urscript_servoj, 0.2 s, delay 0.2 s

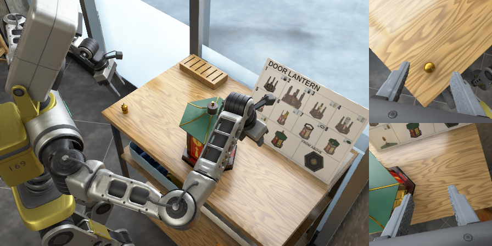R joints 89 56 -66 87 -99 89 17, 556 -317 298, 41 10 -91, 23 -97 0, 51. L joints 92 88 -105 136 -104 57 13, 352 264 130, 33 -26 -91, -62 -79 0, 61. Torso joints 416. Base. Camera 40 -832 1133, 33 59 -74, 87 -50 -1
servoj([1.5542, 0.9693, -1.1548, 1.5216, -1.7309, 1.5557, 0.2895]) # right
rq_move(137) # right
servoj([1.6128, 1.5301, -1.8272, 2.3711, -1.8158, 0.9989, 0.2182]) # left
rq_move(115) # left
set_torso([0.416])
set_base([0.000, 0.000, 0.0000])

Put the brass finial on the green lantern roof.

servoj([1.5386, 1.0149, -1.1426, 1.4739, -1.7150, 1.5345, 0.1760]) # right
servoj([1.4937, 1.5740, -1.9081, 2.3539, -1.9171, 0.8508, 0.1101]) # left
